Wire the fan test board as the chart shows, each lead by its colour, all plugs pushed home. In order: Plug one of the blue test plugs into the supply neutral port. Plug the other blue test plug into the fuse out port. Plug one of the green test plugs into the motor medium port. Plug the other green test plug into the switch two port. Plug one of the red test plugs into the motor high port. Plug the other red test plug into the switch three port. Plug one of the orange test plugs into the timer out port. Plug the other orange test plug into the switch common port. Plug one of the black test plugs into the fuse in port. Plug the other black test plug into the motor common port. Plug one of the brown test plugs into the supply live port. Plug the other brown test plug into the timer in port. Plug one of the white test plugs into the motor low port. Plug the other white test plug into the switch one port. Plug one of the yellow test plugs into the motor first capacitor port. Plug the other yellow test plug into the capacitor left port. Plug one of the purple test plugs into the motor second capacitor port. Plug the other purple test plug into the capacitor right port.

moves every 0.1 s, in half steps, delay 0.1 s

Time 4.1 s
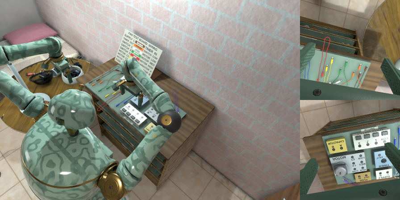C550 R487695410500600500424500565110e527652351 L388704454499600501424499565110e333646407

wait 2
L497504501499498497500
L494514504497492492500e482524507
L493524506494488489500e471542516
R498498499 L492534508491486485500e465558522
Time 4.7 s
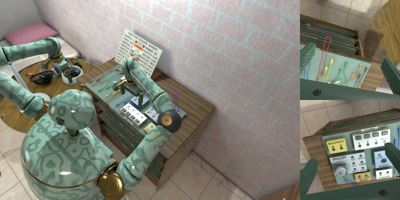C550 R487695410500600500424500565110e527652351 L387706455503600499421503562110e332648408

L498544510490484483500e462572527
L509554510487484479500e464586537
L522564509485484480500e472598549
L541572507482488481500e485608561
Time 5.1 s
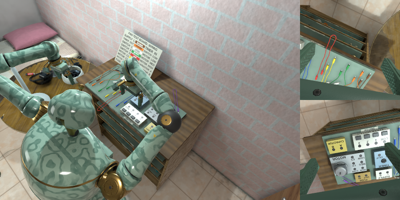C550 R487695410500600501424500565110e527652351 L388716457517598492417519552110e324663414

L562574503481492483500e504610571
L580570497481496488500e524606580
L597564492483502493500e545596589
L609554484487508499500e567580592
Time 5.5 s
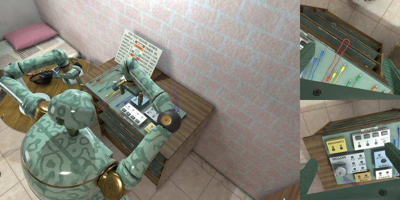C550 R487695410500600500424500565110e527652351 L401731457528594479417535544110e324685428

Re499502502 L614544477492512503500e583560590
L614534473499514508500e596540585
L610520473508516512500e604514577
L598516470513516514500e607496566
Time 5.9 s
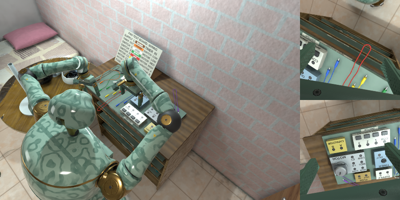C550 R487695411500600500424500565110e527652351 L425740453522594473420533549110e341699447

L587508474517514516500e603478553
L572504479522512516500e596464539
L556500485524510515500e588460527
L544498489525508513500e575460517
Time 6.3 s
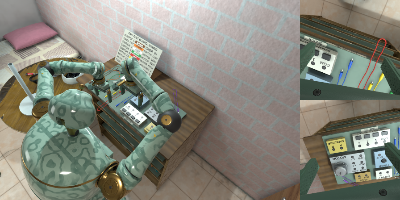C550 R487695410500600500424500565110e527652351 L442742448508598484422516560110e364695459

L533496495521506511500e559462510
L523496497518504508500e546468505
L513496499513502506500
L507498499
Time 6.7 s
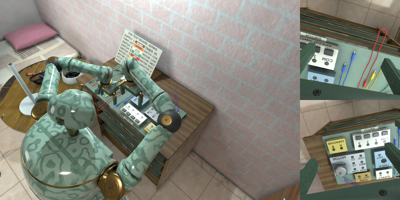C550 R487695410500600500424500565110e527652351 L448742448500600499424501565110e377687461

L503498499
hold
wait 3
L499498497
hold
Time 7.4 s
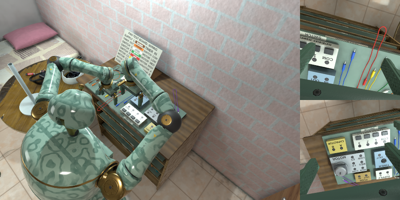C550 R487695410500600500424500565110e527652351 L449742448500600500424500565110e379686462

hold
hold
R499496497 L500494500
R497482497e492478492 L498482499501500498500e498476495
R497464497e486456487 L499464497e496454489
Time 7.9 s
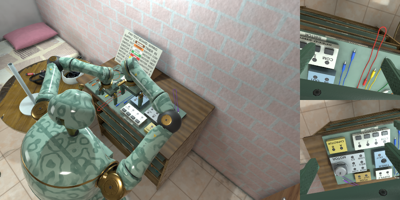C550 R487695410500600500424500565110e527652351 L449741448500600500424500565110e379686462

R497448497e482444486 L497450497e497440488
R497444497e483446488 L497444497e498440488
R501450498e487450490 L500450500e500446489
R502454501e487452490 L502454501e500446489
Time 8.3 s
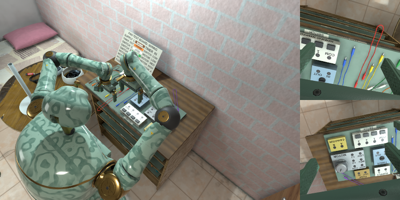C550 R486685410500600501424500565110e523642348 L449732447501600500424500565110e378675459

R502460501e488456493 L500460500e501452492
R502470501e493464497 L500470500e501460492
Re498476499 L500486500e502474494
hold
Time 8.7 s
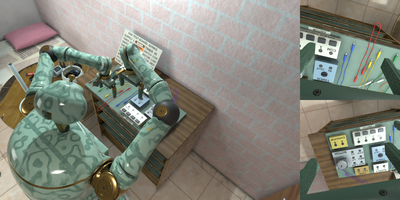C550 R487677410500600500424500565110e521633347 L449723447501600500424500565110e378665457

hold
L500498500500500500500
hold
hold
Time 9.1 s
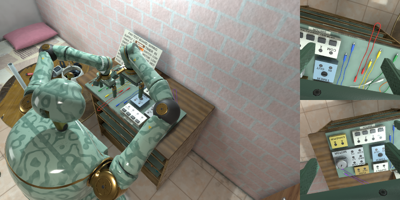C550 R487677410500600500424500565110e521632347 L449723448500600500424500565110e378664457

B501505494
B505514482
B509525468
B513534455
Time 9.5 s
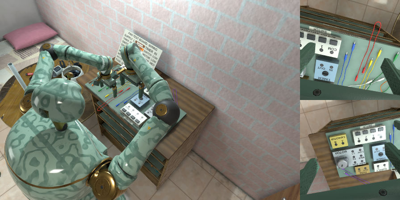C550 R487677410500600501425499566110e520631347 L450723448500600500425500566110e380664460

B516543443
R499500502 B519550434
L500500500 B522555428
B524558423
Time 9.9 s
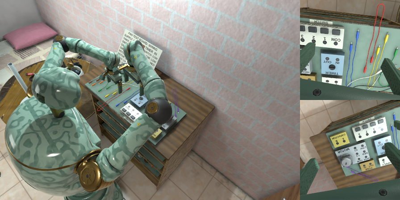C550 R490677416500600501436500577110e513631347 L460723459500600500436500577110e392664481

B524559422
B523558423
B522555427
B520550434
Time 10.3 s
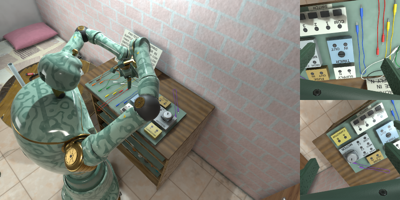C550 R497677423500600500455500589110e503632351 L476723472500600500455500589110e415664508

B517543443
B513534455
B509525468
B505515481
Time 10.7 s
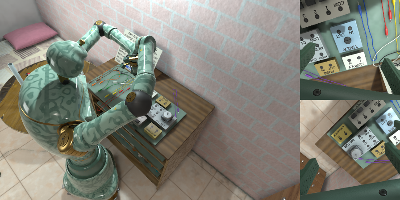C550 R502677427500600500471500596110e497632354 L490723478500600499471501596110e436664524

hold
hold
hold
hold
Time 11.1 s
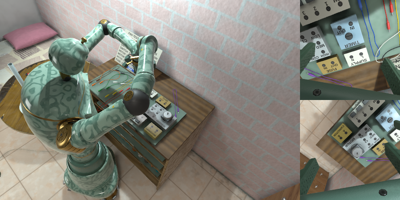C550 R503677427500600500474500596110e495632355 L493723479500600500474500597110e440664527

hold
R505502498501510498500 L489514500498496506460
R510504491501524498500 L477530497496490514460
R520506485500544496500 L460556496491480527460
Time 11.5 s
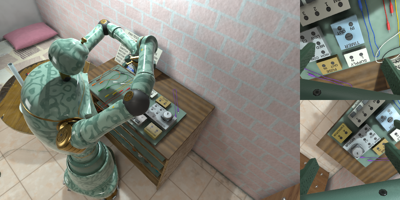C550 R504677427501600500476500597110e496632355 L492724479499600499473501596098e440664527

R529508482501560494500 L448578495487472536460
R534512482501568494500 L439592495483468540460
R535512478499572493500 L436596492480466541482
R536512476497576492500 L435598489476466542500
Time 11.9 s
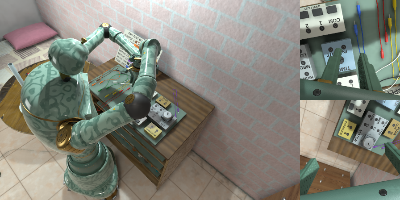C550 R509679424504600500515499599110e497632352 L483739478477597488456501590028e441671528

R536512476497576492500 L437594490474468539500
R536512476496576494500 L440592492473468536500
R534512476496574494500 L449590491474472530500
R533512475493574495500 L460584492480478522500
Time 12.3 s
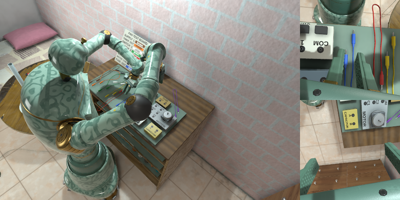C550 R517682419507600495564500577110e497633351 L470759476456582464436500577019e438685530

R532512477493574495500 L468576493486484513500
R532512477493576497500 L478556495490490509500
R533514475494574498500 L487536499494494504500
R533514475494574498500 L496516498
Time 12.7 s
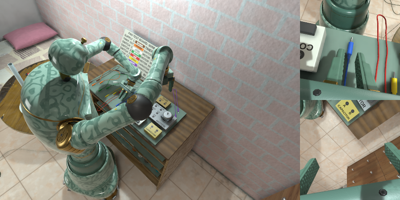C550 R524685414505599487595500532110e498635353 L463775475452571448427500568019e436696529

R530512476492574499500
R529512478491574501500
R529512478493574501500
R531512479495574502500
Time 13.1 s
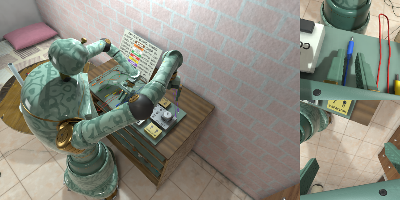C550 R531687409496598481598500478110e500637355 L462777475453571447426500567019e436697529

R531512479495574502500
R528512480494574504500
R528512481494574504500
R529512482496574505500
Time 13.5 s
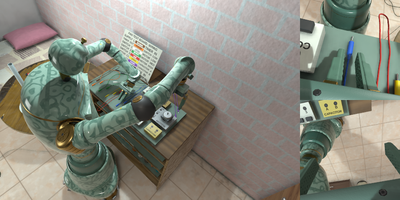C550 R538690405484597483572500431110e502642357 L462777475453571447426500567019e436697529

R531512483496574505500
R532514481497576507500
R531514483497574507500
R531512483499574506500
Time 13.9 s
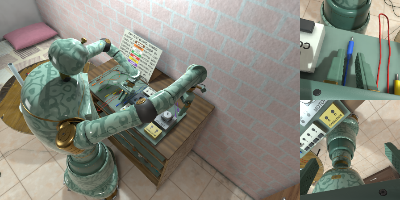C550 R544693401472596493525500403110e505648358 L462777475453571447426500567019e436697529

R532512486499574506500
R533512484501574507500
R535512485502574505500
R535510485502572505500
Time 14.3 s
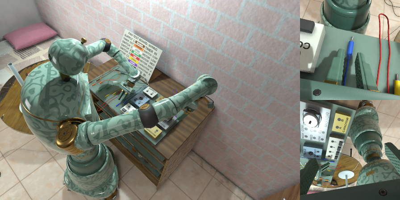C550 R551696398467594510472500404110e507654356 L462777475453571447426500567019e436697529

R532510486502566505500
R525508491503552503500
R516506494502534501500
R508502497502518501500
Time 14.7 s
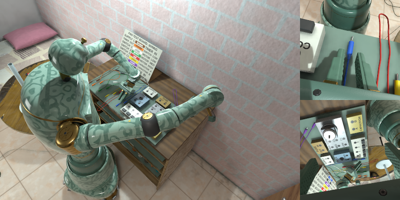C550 R558698395472592526432500427110e509658349 L462777475453571447426500567019e436697529

hold
hold
R498498499
hold
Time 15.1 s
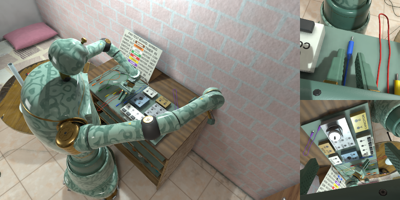C550 R559698395474592529426500432110e510658347 L462777475453571447426500567019e436697529

L498500499
L493504495
L488510488
L480518481
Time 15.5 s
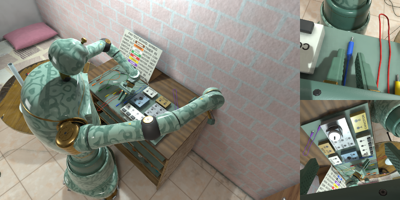C550 R559698395474592529426500432110e510658347 L462778474453571447426500567019e436697529

L476522474
L482524481500498500500
L490522489
L495516496
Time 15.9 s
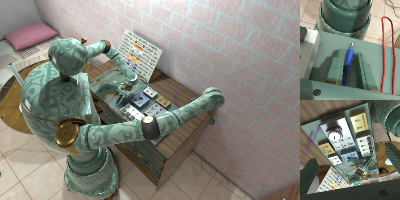C550 R559698395474592529426500432110e510658347 L458782470453571447425500567019e435700528

L498510499
L500506500
L500502500
hold
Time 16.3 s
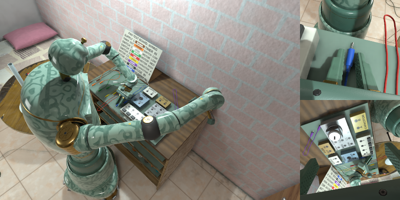C550 R559698395474592529426500432110e510658347 L458784470453570447425500566019e435701527

L500500500500500500481
hold
hold
hold
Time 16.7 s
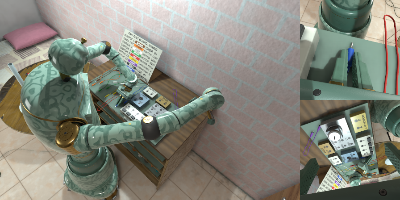C550 R559698395474592529426500432110e510658347 L458784470453570447425500566009e435702527

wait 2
L500490500
L502474501503500497500
L511448505509500493500
L522426509514500487500
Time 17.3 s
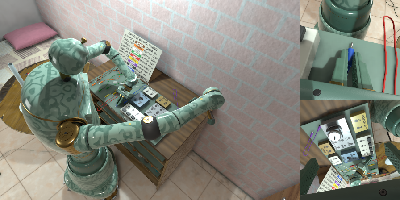C550 R559698395474592529426500432110e510658347 L458782470453571447425500566009e435700528

L537418516522500479500
L552422520532500472500
L575446528541500465500
L592472535548500460500
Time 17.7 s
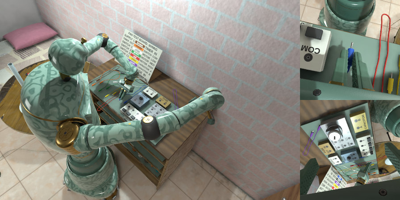C550 R559698395474592529426500432110e510658347 L465767473465585460425500566009e433688532

L603492540553498453500e543466481
L608498542556498450500
L610500543557498448500
L612498544557500448500
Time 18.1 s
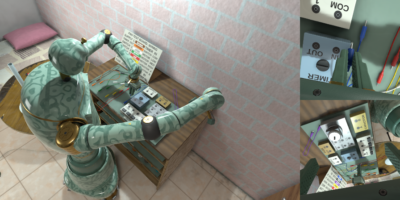C550 R559698395474592529426500432110e510658347 L486763481494600494424499566009e441681528

L612494544557500448500
L608494542556498450500
L595502537553498453500
L580512528545500461500
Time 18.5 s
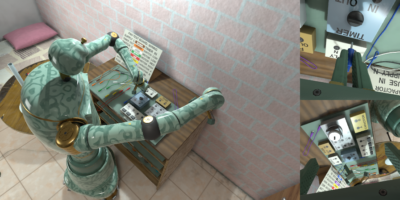C550 R559698395474592529426500432110e510658347 L509762490528590534424500564009e452681520

L549526517530500471500e524556469
L522534509518500484500e511554481
L504534506
L499524502
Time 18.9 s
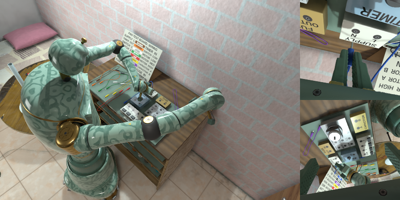C550 R559698395474592529426500432110e510658347 L521766495545572553423501564009e459690513

L498512499
hold
hold
hold
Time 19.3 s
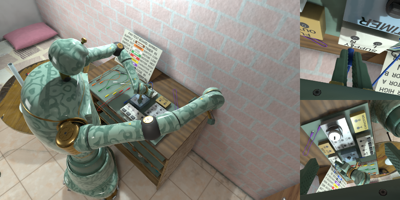C550 R559698395474592529426500432110e510658347 L521770495546571554423500564009e459692512

L497502501
L497506503
L498508506e491514505
L498510506e489520506
L497510501e492520503
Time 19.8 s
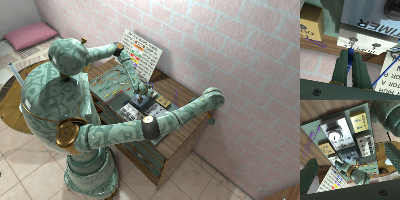C550 R559698395474592529426500432110e510658347 L521771496545571554423500564009e458693513

L498510499e496516500
L498512499
L498514499
L496514498
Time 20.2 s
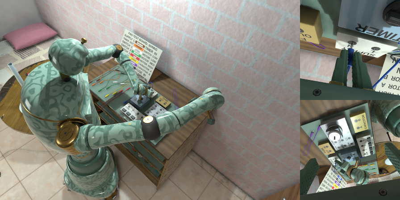C550 R559698395474592529426500432110e510658347 L521773496546570554423500564009e457697513

L496516498
L496518498
L496520498
L496524498
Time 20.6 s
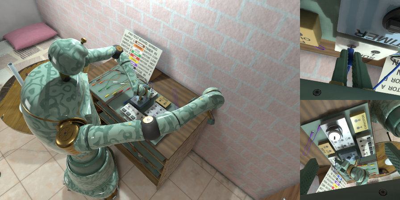C550 R559698395474592529426500432110e510658347 L521774496546570555423500564009e457698512

L496526498
L502502501500500500500
L500494500497500501500
hold
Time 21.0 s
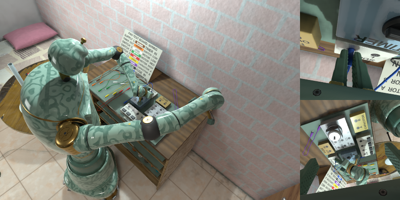C550 R559698395474592529426500432110e510658347 L521775496547569556423500564009e457699512

hold
hold
hold
hold
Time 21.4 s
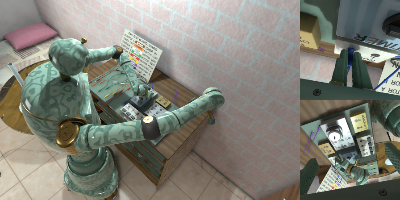C550 R559698395474592529426500432110e509658347 L521775496546570554423501564009e457699513

L498498499500500500500
hold
hold
hold
hold
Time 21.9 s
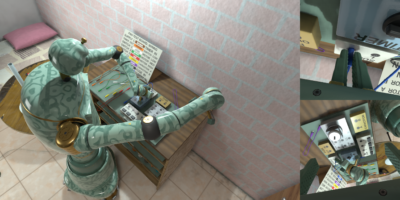C550 R559698395474592529426500432110e510658347 L521775496546571554423501564009e457699513

hold
hold
hold
hold
L498498499500500500510
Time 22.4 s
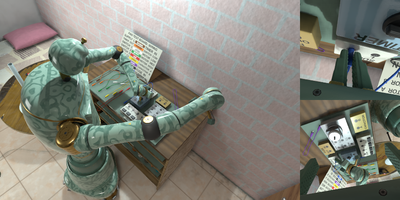C550 R559698395474592529426500432110e510658347 L521775496546570554423501564009e457699513

L498496499
L496496498
hold
L497496497
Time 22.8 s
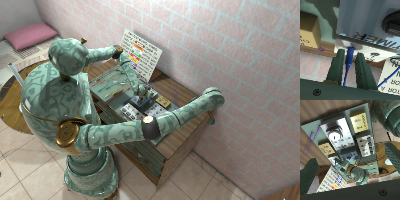C550 R559698395474592529426500432110e510658347 L520775496546570554423501564019e457698513

L494488493
L490472489499500502500
L484450487496500505500
L478434484489498510500
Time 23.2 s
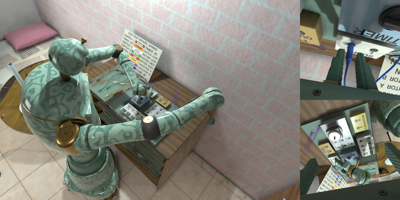C550 R559698395474592529426500432110e510658347 L519771494545571554423500564019e457697513

L469432487476494520500e483442530
L456444490464492528506
L441468490454492537500
L429488487444490544500
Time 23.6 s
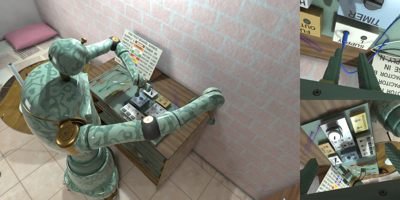C550 R559698395474592529426500432110e510658347 L512759491532586540421501561025e453687519

L424498485439488546500
L422502484437488545500
L423502482436488542500
L423500482434488541500
